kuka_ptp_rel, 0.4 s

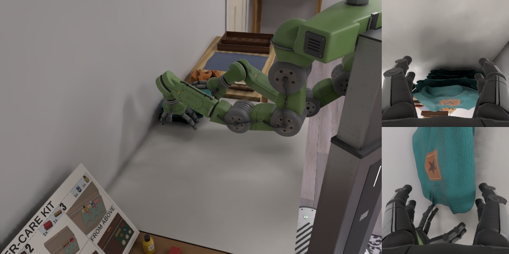R joints -43 16 21 86 146 89 -20, 565 215 107, 61 40 -68, -54 -41 -73, 126, tips 18 -74 146, 18 74 146, -18 74 147, -18 -74 147. L joints 29 -4 69 47 71 -135 -113, 533 348 59, 22 -27 -94, 78 62 0, 126, tips 18 74 146, 18 -74 146, -18 -74 146, -18 74 146. Torso joints 620. Base. Camera -579 984 916, 70 -43 -57, -56 -83 -5

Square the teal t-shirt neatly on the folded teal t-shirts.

R: PTP_REL {A1 0.05, A2 1.53, A3 -0.54, A4 -1.67, A5 0.35, A6 -0.87, A7 0.39}
